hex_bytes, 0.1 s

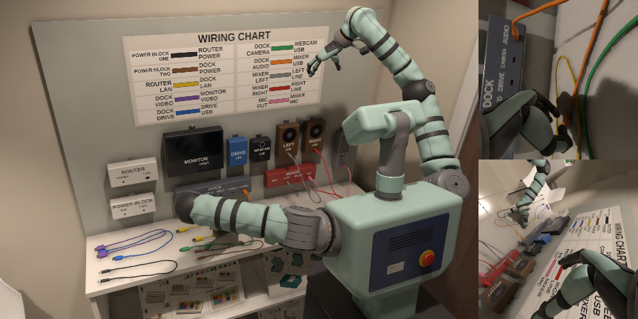R 299 316 1219, 13 85 52, -98 19 -6, 81, tips 13 -10 103, 18 89 104, 3 90 105. L -95 912 1101, -53 85 4, -2 4 -100, 8, tips 14 -23 89, 15 -52 91, 5 -36 61. Base. Camera 921, 0 48 88, 100 -1 0

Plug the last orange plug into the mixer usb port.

800800800800800800000800800800800800800800800800809806817800800800E08800800800800800800800800800800800800
